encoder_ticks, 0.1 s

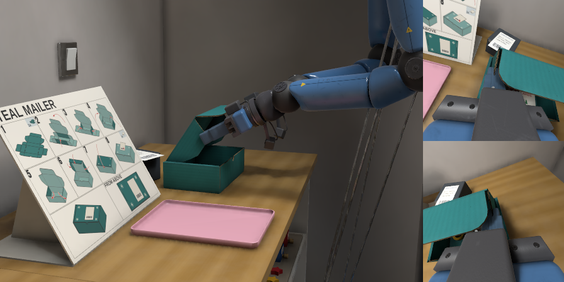R joints -45 -14 98 -59 -53 80, 457 -51 138, 87 -9 -48, -14 -99 -7, 2. L joints -22 -23 104 -46 -30 59, 463 146 139, 88 3 -48, 7 -99 7, 2. Torso joints 834. Camera 84 1412 401, 27 -94 -20, -96 -28 0
1531,1889,3160,1379,1440,2956,2,1794,1789,3232,1523,1703,2714,2,834

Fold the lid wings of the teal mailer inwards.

1500,1878,3101,1242,1459,3099,0,1779,1777,3177,1279,1760,2960,0,834
